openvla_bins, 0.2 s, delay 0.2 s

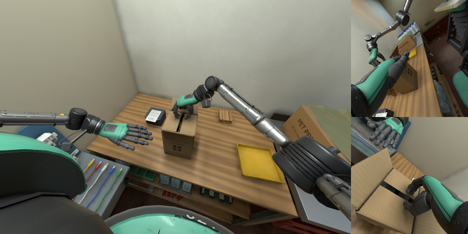R 35 -1 590, -6 71 70, -96 -22 15, 24, tips 16 30 122, 23 69 124, 6 70 124, -10 40 59, -21 40 54. L -190 128 504, 36 68 64, -93 21 30, 28, tips 55 -104 74, 26 -141 100, 5 -153 102, -18 -145 98, -40 -122 85. Base. Head 18 44. Camera 649, 0 -72 -70

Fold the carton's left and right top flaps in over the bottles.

128 128 128 128 128 128 92 128 127 128 128 129 128 128 129 128 128 127 129 128 128 128 152 133 120 129 126 127 75 128 128 128 128 128 128 128 128 128 128 128 128 128 128 128 128 128 128 128 128
